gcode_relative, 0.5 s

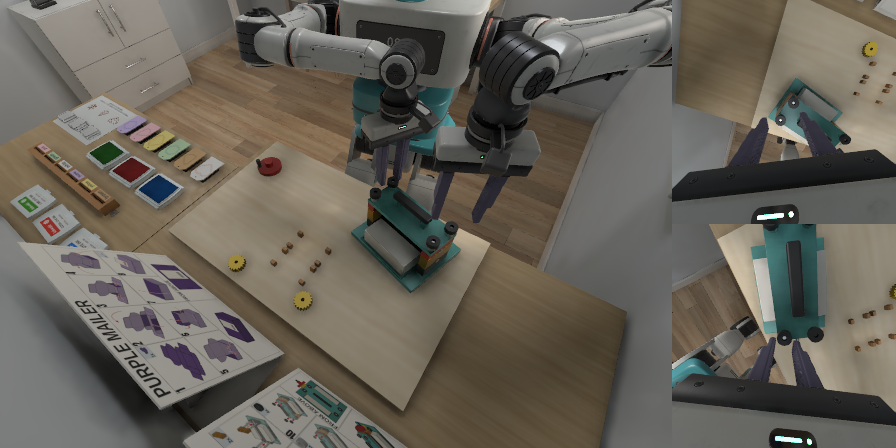R 372 76 160, 0 0 -100, 74 -67 0, 31. L 485 234 235, 0 0 -100, 28 -96 0, 60. Base. Camera 877 203 681, -52 -29 -81, -42 91 -5

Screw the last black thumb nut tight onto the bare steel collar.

T1 G91 G1 X9.1 Y12.5 Z0.4
M100 (base) -0.4 0.0 0.0
